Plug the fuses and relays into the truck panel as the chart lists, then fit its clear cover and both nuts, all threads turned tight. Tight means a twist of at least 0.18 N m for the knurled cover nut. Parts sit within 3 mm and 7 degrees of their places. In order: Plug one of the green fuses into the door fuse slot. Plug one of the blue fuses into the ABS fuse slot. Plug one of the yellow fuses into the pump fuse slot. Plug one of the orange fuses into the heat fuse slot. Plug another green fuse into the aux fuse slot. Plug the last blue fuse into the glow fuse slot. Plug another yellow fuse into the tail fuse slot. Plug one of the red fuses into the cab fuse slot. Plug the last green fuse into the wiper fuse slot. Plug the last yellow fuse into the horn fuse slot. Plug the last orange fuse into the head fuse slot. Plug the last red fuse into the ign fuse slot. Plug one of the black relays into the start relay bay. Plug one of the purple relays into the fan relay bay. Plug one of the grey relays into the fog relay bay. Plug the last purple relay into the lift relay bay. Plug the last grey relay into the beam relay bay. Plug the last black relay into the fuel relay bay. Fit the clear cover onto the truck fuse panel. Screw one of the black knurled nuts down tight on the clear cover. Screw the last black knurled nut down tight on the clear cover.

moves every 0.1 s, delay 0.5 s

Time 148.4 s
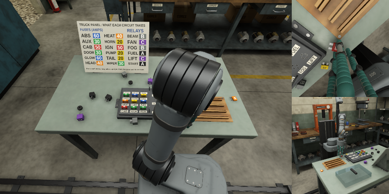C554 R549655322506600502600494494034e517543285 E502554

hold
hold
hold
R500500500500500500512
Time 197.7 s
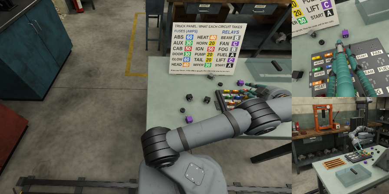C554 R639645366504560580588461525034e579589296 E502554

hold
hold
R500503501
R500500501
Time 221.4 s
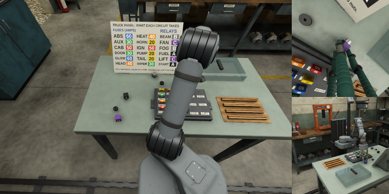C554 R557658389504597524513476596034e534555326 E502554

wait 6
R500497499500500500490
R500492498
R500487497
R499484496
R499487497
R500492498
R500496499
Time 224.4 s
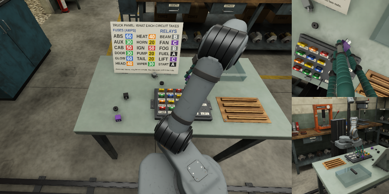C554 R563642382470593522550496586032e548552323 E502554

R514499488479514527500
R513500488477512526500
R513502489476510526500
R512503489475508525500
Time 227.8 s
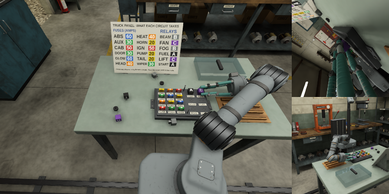C554 R580647368403523504523597499032e615595338 E502554

hold
R500499500500500500510
R500499500500500500506
hold
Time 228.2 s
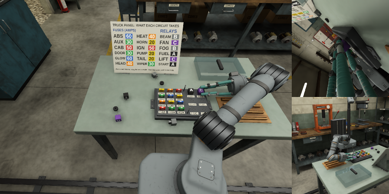C554 R580647367403524503524597499032e614593337 E502554

hold
hold
hold
R500492500
R498483501499500499500
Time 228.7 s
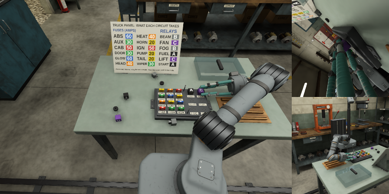C554 R580647367403524503524597499039e614593337 E502554

R490478506496501494500e479476500
R480477512492502489508e463470503
R471482519489504484500
R467488522488505481500
R465493522487506480500
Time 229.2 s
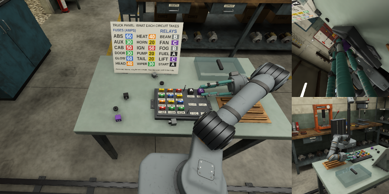C554 R580646367403524503524597499039e614592337 E502554

R465495523488507480500
R465497523488508479500
R465499523489509479500
R464500523490511479500
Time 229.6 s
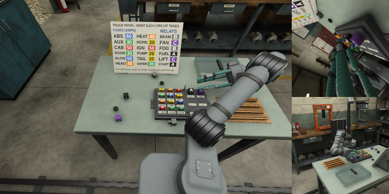C554 R573637372408539504539591488044e600580338 E502554

R464501523491511479500
R465502523492512480500
R465505523493512480500
R465506523494513479500
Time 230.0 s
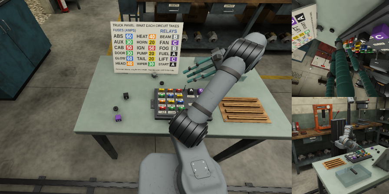C554 R558634382424565502561572467047e575569339 E502554

R464507523495513479500
R464509522496513479500
R465512522497513480500e455518514
R469514520498512482500
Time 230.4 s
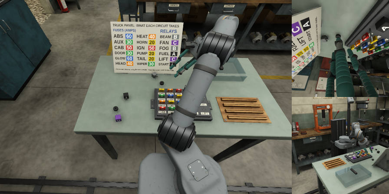C554 R542635392448585501572545448047e552565341 E502554

R474516517499511485500
R484515511500507490500
R492513506501503494500
R497507502501501498500
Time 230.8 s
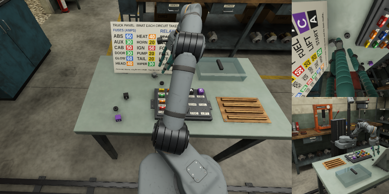C554 R527638402476597500570517431047e532567344 E502554

hold
hold
R500500500
R499500500500500500466
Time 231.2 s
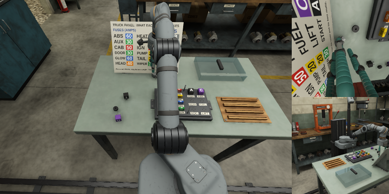C554 R516644409499600499561500421047e518575351 E502554

hold
hold
hold
hold
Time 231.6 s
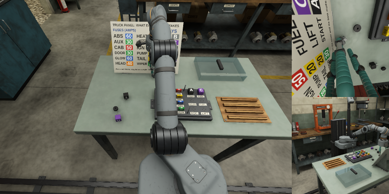C554 R515645410500600500560500420047e517576351 E502554

hold
hold
hold
R500501500
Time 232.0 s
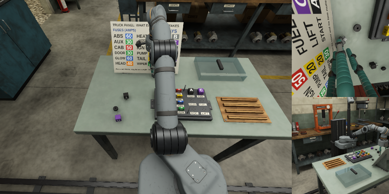C554 R515645410500600500560500420033e517576351 E502554

R501505501
R501510502
R500514502
R500517501499500500500
R500513500
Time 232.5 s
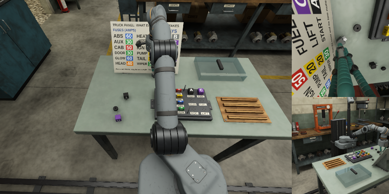C554 R515645410500600500560500420013e517576351 E502554

R500508500
R500504498
R499502495
R498502490
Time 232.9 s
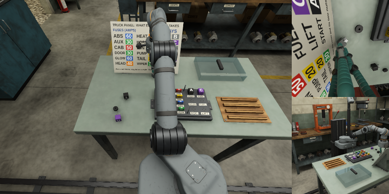C554 R515649410500600500560500420013e516578351 E502554

R498502486
R498502483
R498502483
R497502482
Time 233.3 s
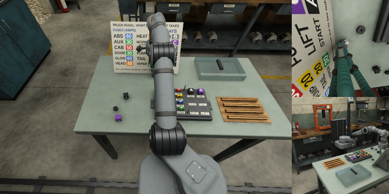C554 R515653410500600499560499420013e516579352 E502554

R497502482
R497502482
R498502482e494497482
R498502482e495495484
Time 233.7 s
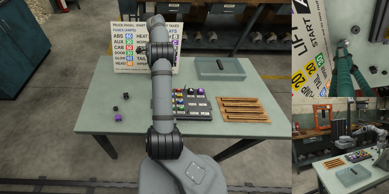C554 R515653405500600500560500420013e514576347 E502554

R498502483e496495485
R499502489e497497489
R499502493e498499493
R499502496e499499497
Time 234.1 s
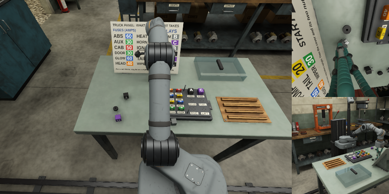C554 R514653398500600500560500420013e512572340 E502554

Re500499500
hold
hold
R499495500
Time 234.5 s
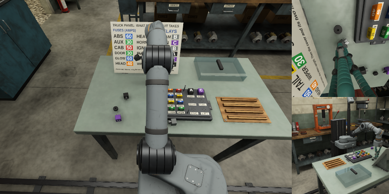C554 R513653392500600500560500420013e510570333 E502554

R499488501499500499534
R497484505494500495500
R494487508488500491500
R493495511486500490500
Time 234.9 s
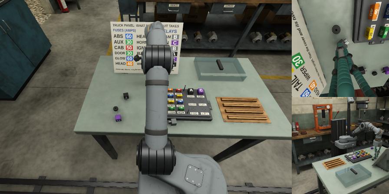C554 R513653390501600500560499420013e510570333 E502554

R494501509487500490500e496532545
R496504505490501493500
R497507502494501496500
R500506501497500498500
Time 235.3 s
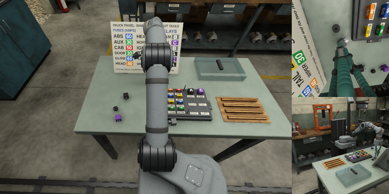C554 R512649391504600496560495420017e509569336 E502554

R499502500
R500500500499500500500
R500500500
hold
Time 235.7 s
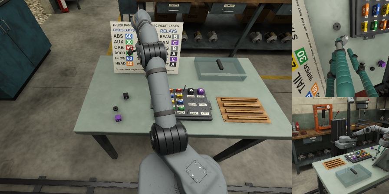C554 R509648394517596478558472423046e508580353 E502554

hold
R500503499
R502507498501500500500
R503512497
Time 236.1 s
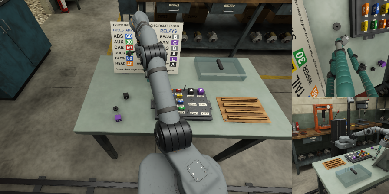C554 R509649395519595475557468424047e508584356 E502554

R502516496
R503515497
R502510497
R501505498
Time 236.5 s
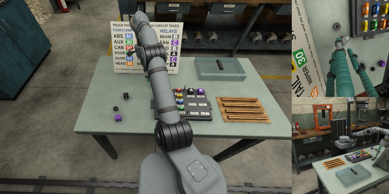C554 R509650395519595474557468424047e508584356 E502554

hold
R500502500500500500500
hold
hold
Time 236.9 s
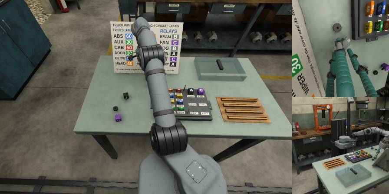C554 R511656393519595475557469424047e507584353 E502554

R501501499500500500483
hold
hold
hold
